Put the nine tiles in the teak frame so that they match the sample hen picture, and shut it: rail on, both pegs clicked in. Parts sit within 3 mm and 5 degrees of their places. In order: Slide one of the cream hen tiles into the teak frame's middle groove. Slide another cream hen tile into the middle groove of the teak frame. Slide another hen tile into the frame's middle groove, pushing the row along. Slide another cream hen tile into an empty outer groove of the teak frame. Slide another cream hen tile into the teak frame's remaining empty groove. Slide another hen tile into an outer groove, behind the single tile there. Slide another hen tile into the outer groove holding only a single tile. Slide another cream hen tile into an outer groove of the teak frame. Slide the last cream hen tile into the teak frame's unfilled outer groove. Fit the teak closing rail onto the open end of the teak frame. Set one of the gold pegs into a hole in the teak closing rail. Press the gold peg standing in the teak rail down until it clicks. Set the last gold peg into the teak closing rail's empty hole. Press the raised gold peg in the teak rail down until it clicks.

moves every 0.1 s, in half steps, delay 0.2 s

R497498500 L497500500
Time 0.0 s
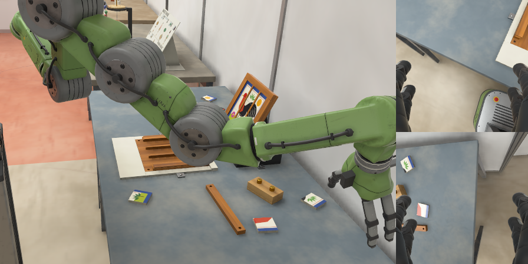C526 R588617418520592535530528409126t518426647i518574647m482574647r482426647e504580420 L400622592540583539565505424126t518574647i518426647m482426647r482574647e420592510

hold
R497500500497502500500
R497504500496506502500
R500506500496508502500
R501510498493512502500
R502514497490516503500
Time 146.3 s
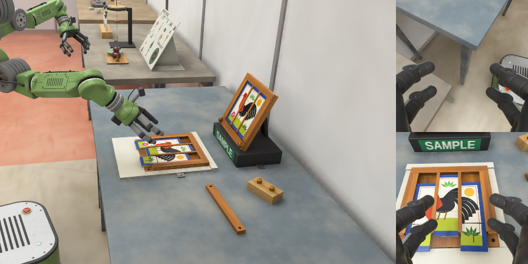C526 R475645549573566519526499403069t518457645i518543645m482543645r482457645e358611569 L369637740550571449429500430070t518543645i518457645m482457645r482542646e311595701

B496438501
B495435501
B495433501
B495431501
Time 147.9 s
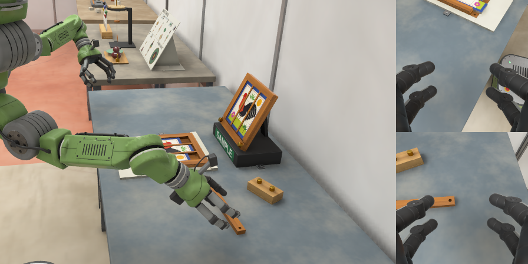C526 R525646450572566521528500404069t518457645i518543645m482543645r482457645e407611469 L416637639550571450430500429070t518543645i518457645m482457645r482542646e358595600

B497462501
B497467501
B498473501
B498479500
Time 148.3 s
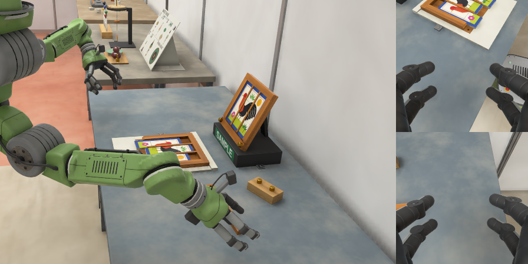C526 R533646436572566521528500404069t518457645i518543645m482543645r482457645e416611452 L424637624550571451430500429070t518543645i518457645m482457645r482542646e367595583

B499485500
B499491500
hold
hold
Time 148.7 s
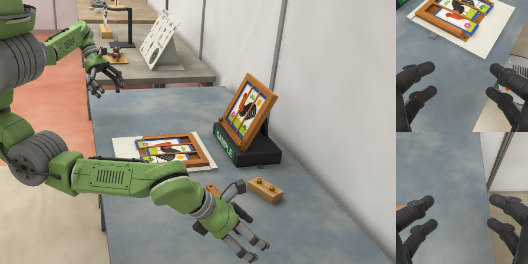C526 R537646427572566521528500404069t518457645i518543645m482543645r482457645e420611443 L428637615550571451430500429070t518543645i518457645m482457645r482542646e371595574

hold
hold
hold
hold
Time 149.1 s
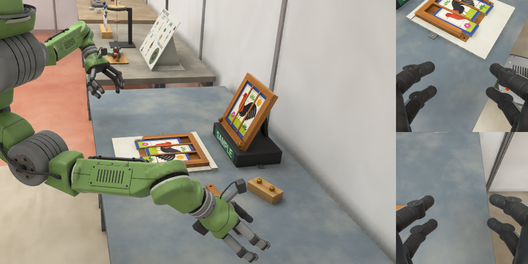C526 R537645427572566521528500404069t518457645i518543645m482543645r482457645e421611443 L428637616550571450430500429070t518543645i518457645m482457645r482542646e371595574

R497496519500488500500t500504495i500495494m500496494r500505494
R495492545500474500500t500508490i500490486m500490486r500510486
R493492572500458502500t500512487i500489487m500489487r500511487
R492496592500446502500t500509491i500492492m500491492r500509492
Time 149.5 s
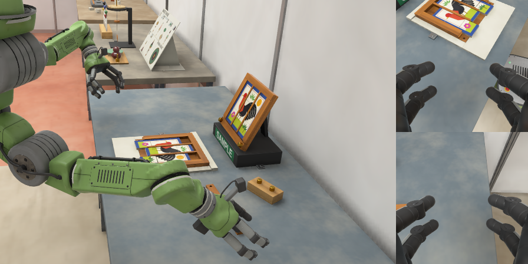C526 R537645430571566525533500406063t518460642i518539642m482539642r482461642e421611443 L428637615550571451430500429070t518543645i518457645m482457645r482542646e371595574

R491498601498438502500t500506495i500497497m500496497r500503497
R491504601498436502500t500502500i500501499m500501499r500499499
R491506599498436502500t500496505i500495498m500496498r500504498
R490508595500436502500t500494503i500498500m500499500r500502500
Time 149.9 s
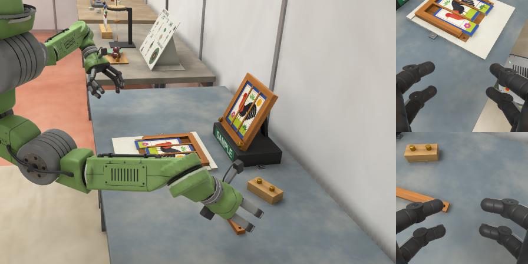C526 R535645451555567549567499426041t518472631i518529631m482529631r482471631e426610442 L428637616550571450430500429070t518543645i518457645m482457645r482542646e371595574

R490510593500434502500t500501497
R489512589498434502500i500497499m500496499r500504499
R490516582498436502500t500501497i500501500m500500501r500499500
R492520576498438500500t500501499m500501500r500499500
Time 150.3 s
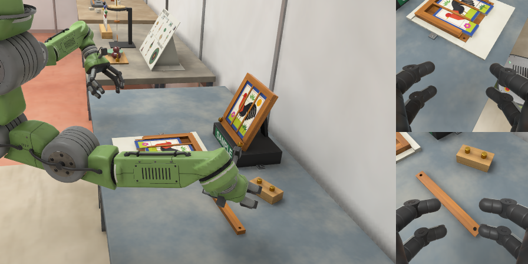C526 R533647469530568567591499459043t518468633i518527630m482528630r482472630e438607442 L428637616550571451430500429070t518543645i518457645m482457645r482542646e371595574

R494524566498438500500t500501500i500502501
R494530554498440500500m500501500
R495530535498450500500
R495526519498462498500
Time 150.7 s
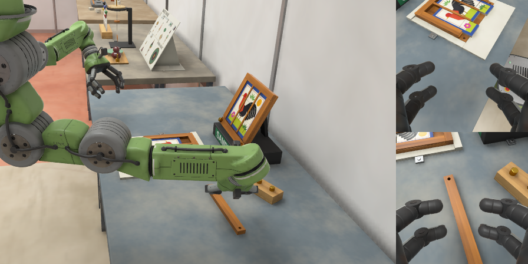C526 R530653487492570571599500512041t518471630i518528630m482528630r482473630e456603445 L428637616550571451430500428070t518543645i518457645m482457645r482542646e371595574

R497512507498480498500
hold
hold
hold
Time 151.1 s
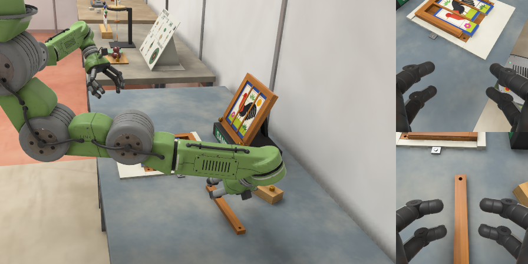C526 R529657491475571566594500534040t518472630i518528630m482528631r482472630e468599448 L428637616550571451430500429070t518543645i518457645m482457645r482542646e371595574

R496516501
R494534503
R494538503
R496534501
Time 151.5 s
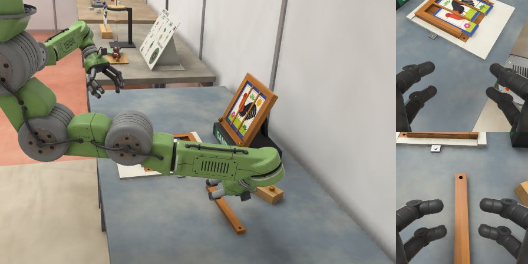C526 R529658491476571566594500534040t518472630i518528630m482528631r482472630e468599449 L428637616550571451430500429070t518543645i518457645m482457645r482542646e371595574

R496528499
R498518498
hold
R498502498
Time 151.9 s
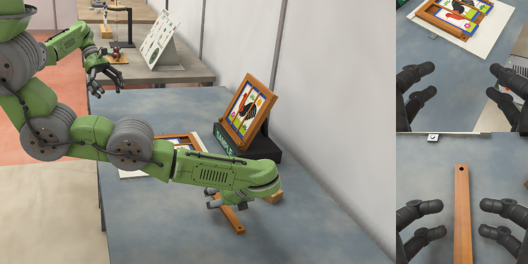C526 R528667492476571566594500534040t518472630i518528630m482528631r482472630e468603449 L428637616550571450430500429070t518543645i518457645m482457645r482542646e371595574

hold
hold
hold
hold
Rt500506500i500495500m500494500r500505500
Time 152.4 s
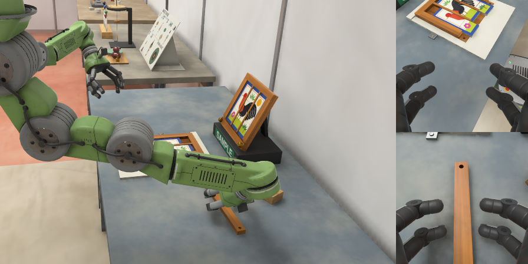C526 R528668492476571566594500534040t518472630i518528630m482528631r482472630e468603449 L428637616550571450430500429070t518543645i518457645m482457645r482542646e371595574

Rt500512500i500489500m500489500r500511500
Rt500511500i500488500m500488500r500512500
Rt500508500i500495500m500495500r500505500
Ri500495500m500495500r500504500
Rt500493500i500498499m500498499r500502499
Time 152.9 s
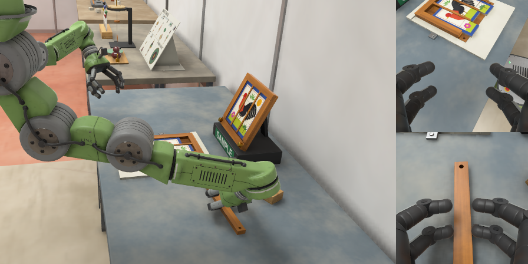C526 R528668492476571566594500534019t518483630i518518631m482518631r482482630e468603449 L428637616550571450430500429070t518543645i518457645m482457645r482542646e371595574

Rt500494499i500496498m500495498r500504498
Ri500497498m500495497r500505498
Rt500504498i500493497m500490496r500509496
Rt500505499i500493498r500510496
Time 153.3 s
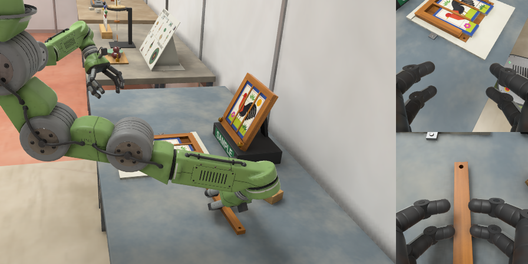C526 R528668492476571566594500534019t518479630i518515629m482517631r482483630e468603449 L428637616550571450430500429070t518543645i518457645m482457645r482542646e371595574

Rt500505499i500494498m500489495r500511496
hold
hold
Rm500488495r500511495
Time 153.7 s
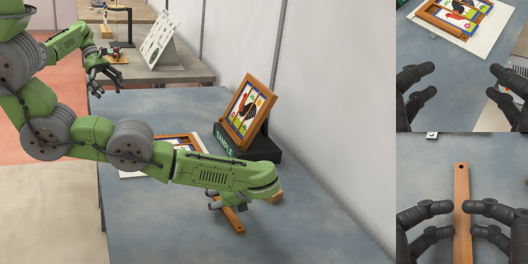C526 R528668492476571566594500534007t518484629i518507627m482517631r482483631e468603449 L428637616550571450430500429070t518543645i518457645m482457645r482542646e371595574

R498490500
R498472500e492512499 Le502498502
R494450503t500500502i500508504m500497499r500503499
R487434508
R466428528502500500500m500497498
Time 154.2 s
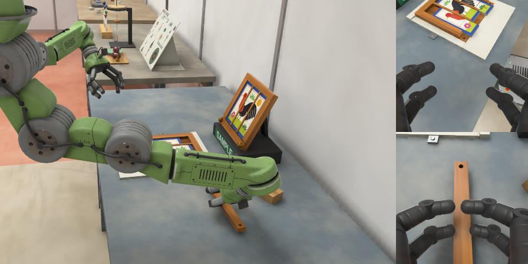C526 R528664492476571566594500534006t518485628i518507627m482517632r482483631e468604449 L428637615550571450430500428070t518543645i518457645m482457645r482542646e371594574

R436438554502502500500m500496498r500504499
R413452576
R404466584500500502500r500505498
R400478586500500502500m500495497
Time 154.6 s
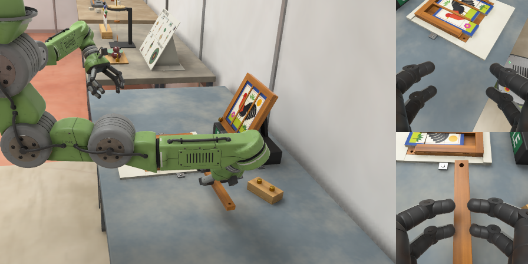C526 R519651500478571567595499532013t518485630i518514630m482517632r482483632e458603451 L428637615550571450430500429070t518543645i518457645m482457645r482542646e371594574

R400486588502502502500r500506497
R402492586m500494497
R402496586503502504500r500507496
R400502586m500493497
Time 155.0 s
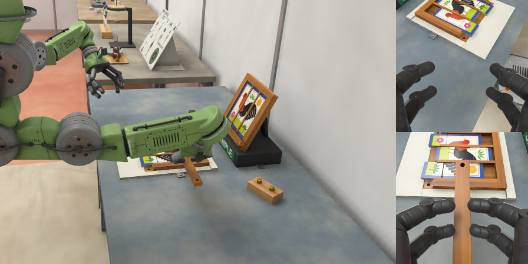C526 R501646516479572567595499531013t518485630i518514630m482517631r482483632e439605456 L428637616550571450430500429070t518543645i518457645m482457645r482542646e371594574

R400506586502502502500r500508496
R400512584m500492496
R400518584502502500500
R403530582r500509495
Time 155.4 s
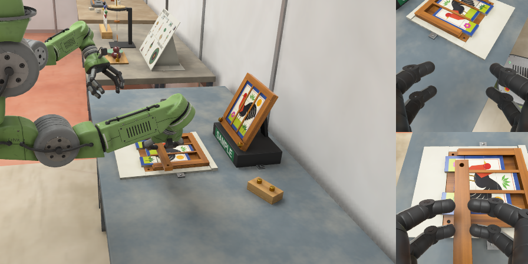C526 R480647535480571567596500529013t518485630i518514630m482517632r482483632e425608457 L428637616550571450430500429070t518543645i518457645m482457645r482542646e371594574

R407542579502504502500m500491495
R427554562
R453562538502502500500m500490495r500510495
R476556518502502500500
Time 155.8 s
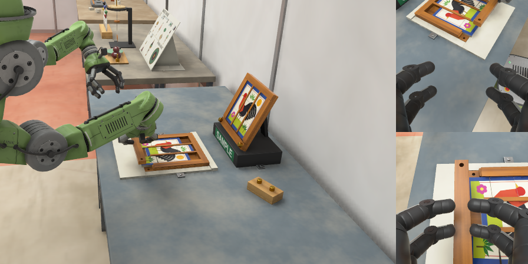C526 R460653553481571568596500527013t518485630i518514630m482517632r482483632e416611457 L428637616550571450430500429070t518543645i518457645m482457645r482542646e371594574

R491542505m500489494r500511494
R498524498
R499510496
Rm500488493r500512493
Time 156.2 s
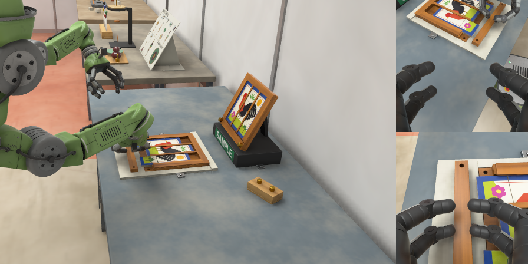C526 R453664559482571568597500526013t518485630i518514630m482517632r482483632e415616457 L428637616550571450430500429070t518543645i518457645m482457645r482542646e371594574

hold
Rm500487493
R504502499r500513493e505488505
R513502504m500486493e512488512
R521502507r500514493e517498518 Le500498500
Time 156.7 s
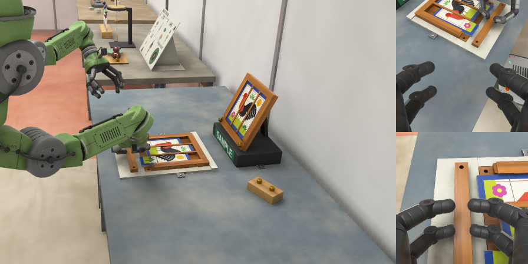C526 R453665559482571568597500526013t518485630i518514630m482517631r482483631e415616457 L428637616550571450430500429070t518543645i518457645m482457645r482542646e371594574

R525502506500498500500
R527502506m500485492r500515492
R529502506
R527502504r500516492
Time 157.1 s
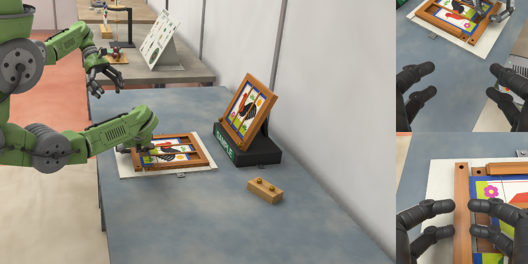C526 R457665560481571568596500526013t518485630i518514630m482517631r482483631e418615460 L428637616550571450430500429070t518543645i518457645m482457645r482542646e371594574

R523502503m500485492
R518502501r500517491
R516502502m500484491
Rr500518491
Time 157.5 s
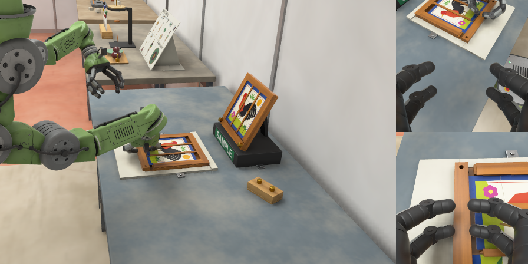C526 R463665562481571568596500527013t518485630i518514630m482517631r482483631e422614463 L428637616550571450430500429070t518543645i518457645m482457645r482542646e371594574

Rm500483491
R498500498
Rr500519490
Rm500482490r500519490
hold
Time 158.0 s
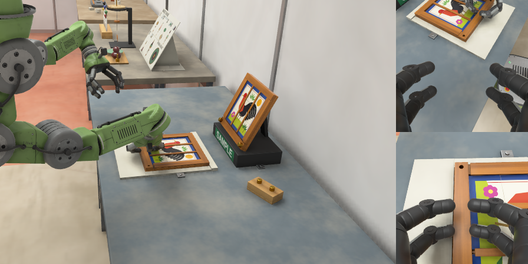C526 R465665562481571568596500527013t518485630i518514630m482517631r482483631e423614464 L428637616550571450430500429070t518543645i518457645m482457645r482542646e371594574

Rr500520489
Rt500494500i500506500m500488491r500513490
Rt500491500i500509500m500492491r500509491
Ri500508500m500493491r500508491
Rm500494493r500506493
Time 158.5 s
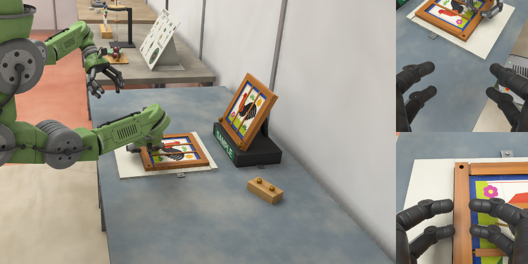C526 R465665562481571568596500527019t518482630i518517630m482517631r482483631e423614464 L428637616550571450430500429070t518543645i518457645m482457645r482542646e371594574

Rm500495495r500505495
Rm500496497r500504497
Rm500497498r500503498
Rm500498499r500502499
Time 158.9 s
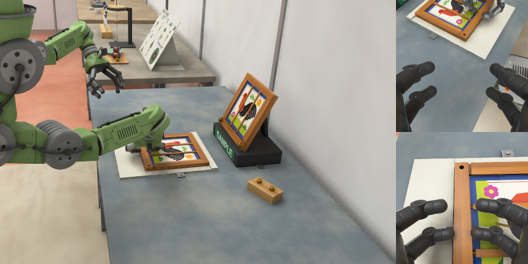C526 R464666562481571568596500527031t518476630i518523631m482518627r482483627e423614464 L428637616550571450430500429070t518543645i518457645m482457645r482542646e371594574

Rm500499500r500501500
Rm500501501r500500501
Rm500502502r500499502
Rm500504503r500496502
R499500496m500505503r500495503
Rr500495502
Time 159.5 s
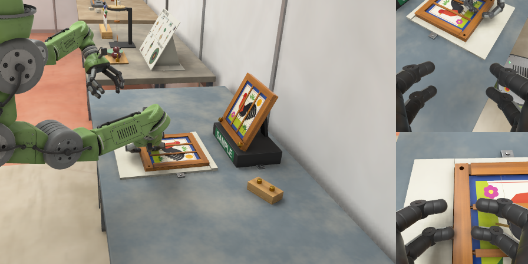C526 R464666562481571568596500527031t518476630i518524631m482519628r482482628e423614464 L428637616550571450430500429070t518543645i518457645m482457645r482542646e371594574

hold
R500498498
hold
hold
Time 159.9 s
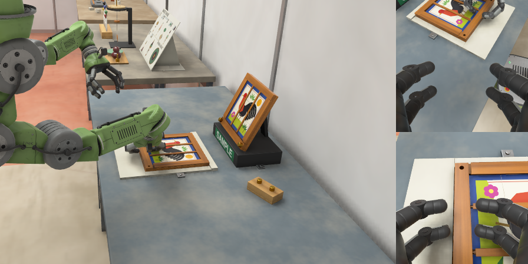C526 R465666562481571568596500527031t518476630i518524631m482523630r482477630e423614464 L428637616550571450430500429070t518543645i518457645m482457645r482542646e371594574

R502498498
hold
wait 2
R497480496
R499460496
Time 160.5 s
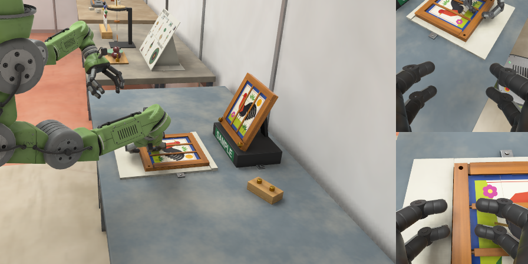C526 R465666562481571568596500527031t518476630i518524631m482523630r482476630e423614464 L428637616550571450430500429070t518543645i518457645m482457645r482542646e371594574

R509444493500504500500
R526438484500508500500
R560444467500518500500
R591458449500528500500
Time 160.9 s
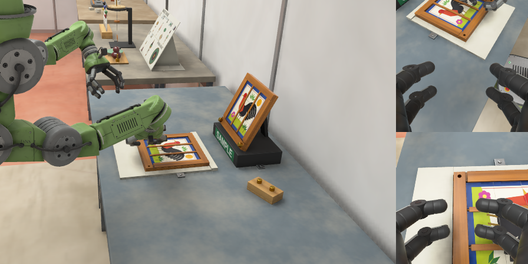C526 R466657561483571569597500524031t518476630i518524631m482523630r482476630e423612463 L428637616550571450430500429070t518543645i518457645m482457645r482542646e371594574

R608470441500532500500
R614478438500534500500
R614484438500536500500
R614488438500538498500
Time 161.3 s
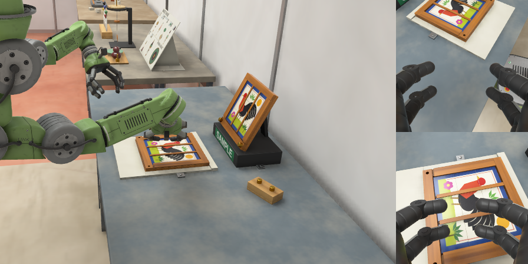C526 R487648551497571571600500505031t518476630i518524631m482523630r482476630e425609462 L428637616550571450430500429070t518543645i518457645m482457645r482542646e371594574

R614492438500538498500
R614496438500540498500
R614498438500540498500
R614500438498542498500
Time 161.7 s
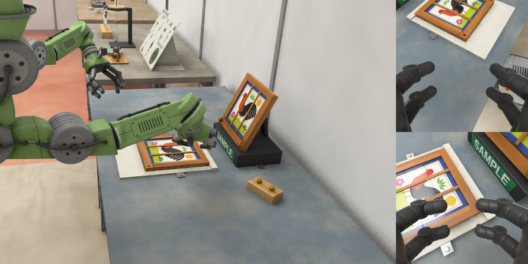C526 R509646540513570570598500481031t518476630i518524631m482523630r482476630e432608460 L428637616550571450430500429070t518543645i518457645m482457645r482542646e371594574

R614500438498544498500
R614502438500544498500
R614506438500546498500
R612510440500550498500
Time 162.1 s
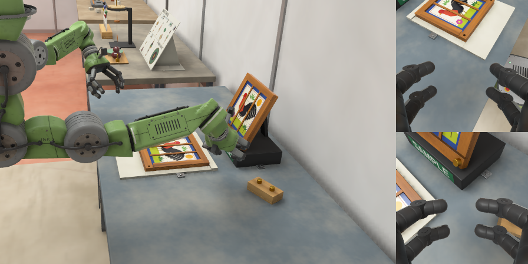C526 R537646525535571561586500450031t518476630i518524631m482523630r482476630e441606460 L428637616550571450430500428070t518543645i518457645m482457645r482542646e371594574

R609516443500554498500
R599522444498556498500
R571524459498550498500
R539522478499540496500
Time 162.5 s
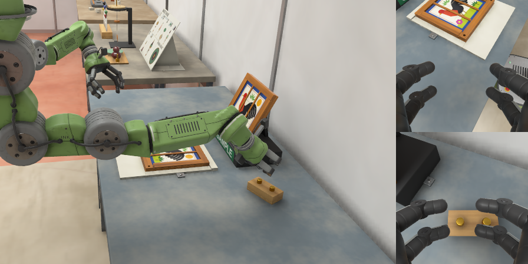C526 R562650512554571545563501422031t518476630i518524631m482523630r482476630e452604461 L428637616550571451430500428070t518543645i518457645m482457645r482542646e371594574

R515512492499524496500
R504502497
hold
hold
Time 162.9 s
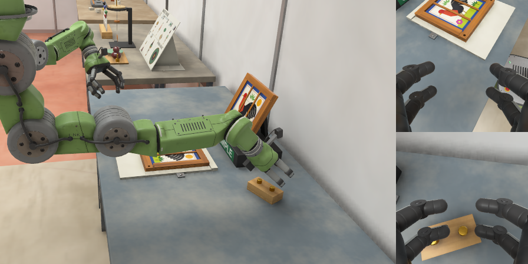C526 R570653507564571530543500410031t518476630i518524631m482523630r482476630e456603464 L428637616550571450430500429070t518543645i518457645m482457645r482542646e371594574

hold
hold
hold
R496500501
hold
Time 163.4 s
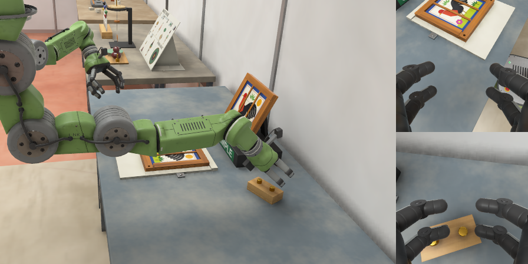C526 R570653507564571530542500409031t518476630i518524631m482523630r482476630e456603464 L428637616550571450430500429070t518543645i518457645m482457645r482542646e371594574

hold
hold
R502512498
R504526497
R501534496
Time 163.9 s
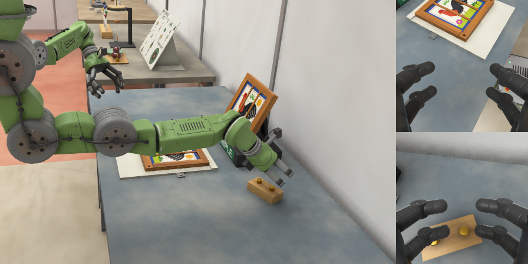C526 R570654507564571530542500409031t518476630i518524631m482523630r482476630e456604464 L428637616550571450430500429070t518543645i518457645m482457645r482542646e371594574

R499530496
R498522498
R498516498
R498508498
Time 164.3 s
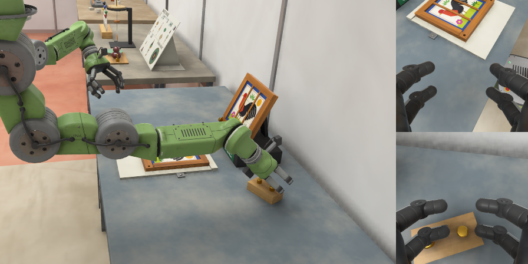C526 R570660507564571530542500409031t518476630i518524631m482523630r482476630e457605464 L428637616550571450430500429070t518543645i518457645m482457645r482542646e371594574

hold
hold
hold
Rt500506500i500495500m500495500r500504500
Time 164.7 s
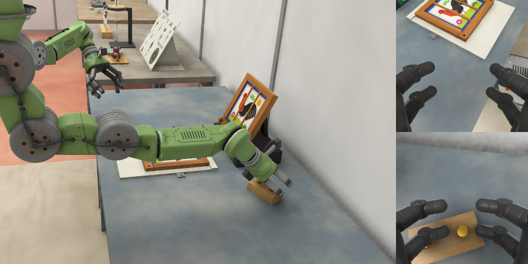C526 R570662507564570530542500409031t518476630i518524631m482523630r482476630e458606464 L428637616550571450430500429070t518543645i518457645m482457645r482542646e371594574

hold
Rt500505500i500495500m500495500r500504500
Ri500495500m500495500r500505500
Rt500502500i500495500m500495500
Rt500502500i500495500m500495500r500505500
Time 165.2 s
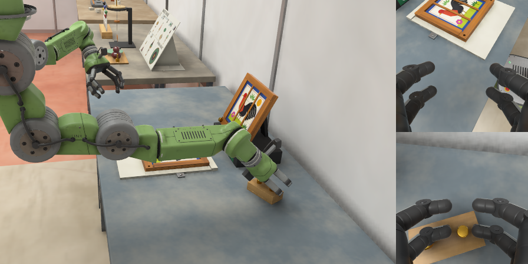C526 R570662507564571530542500409022t518481630i518520631m482519630r482479630e458606464 L428637616550571450430500429070t518543645i518457645m482457645r482542646e371594574

Rt500503500i500495500m500495500r500505500
Rt500503500i500495500m500495500r500504500
Rt500503500i500495500m500501500r500505500
Rt500504500i500495500m500501500r500499500
